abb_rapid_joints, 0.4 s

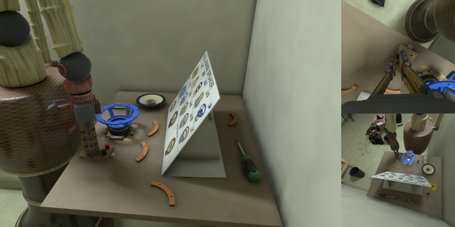R joints 21 10 39 117 -1 13 -62, 383 -133 37, 0 0 -100, -67 74 -1, 8. Torso joints 243. Camera 828 -681 539, -26 83 -49, 95 30 -1
MoveAbsJ [20.7,10.2,39.2,117.3,-0.5,12.8,-62.1], vmax, fine, tool0;
g_MoveTo 7.5;
Set_torso [242.7];

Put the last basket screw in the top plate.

MoveAbsJ [20.8,8.3,38.0,118.4,-0.4,14.8,-62.4], vmax, fine, tool0;
g_MoveTo 0.0;
